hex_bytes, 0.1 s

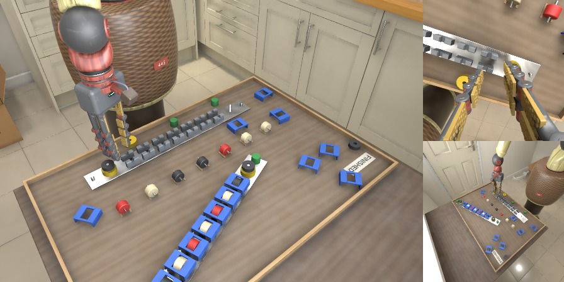R -229 526 571, 0 100 1, -52 0 -86, 36. Base. Camera 599, -1 67 74, 100 2 0

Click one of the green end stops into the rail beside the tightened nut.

81F6BB7FE7FC7FF84DBAB800800800
